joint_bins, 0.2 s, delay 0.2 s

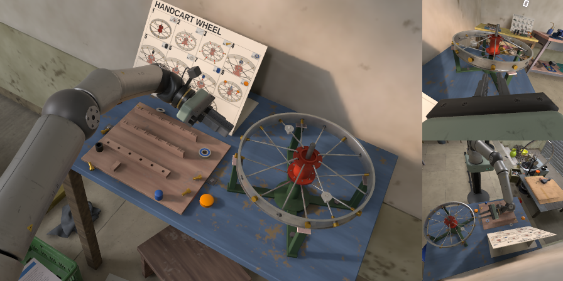R joints -18 78 -17 45 -54 85 -74, 728 -74 134, -1 -96 -29, -96 -7 25, 20. Torso joints 550. Camera 37 -334 916, 61 26 -75, 48 -87 9

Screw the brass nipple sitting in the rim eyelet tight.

129 139 125 119 115 137 57 46 128
